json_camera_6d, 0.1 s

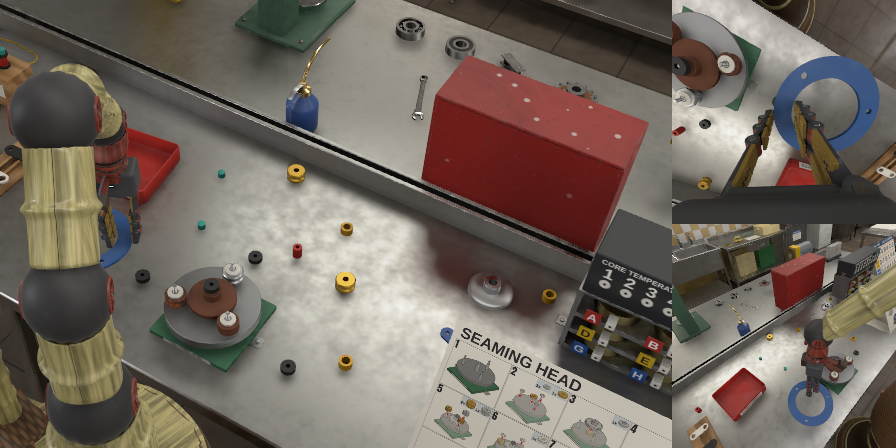R -405 17 1742, -4 68 73, -100 -3 -3, 33. Base. Camera 1467, 5 -68 -73
{"arm": {"position": [-0.405, 0.017, 1.742], "rotation": [-0.002, 0.731, -0.682, -0.999, -0.029, -0.029], "gripper": 0.033}, "base": [0.000, 0.000, 0.000]}

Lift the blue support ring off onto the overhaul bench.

{"arm": {"position": [-0.454, 0.014, 1.765], "rotation": [-0.001, 0.733, -0.680, -0.998, -0.039, -0.041], "gripper": 0.024}, "base": [0.000, 0.000, 0.000]}
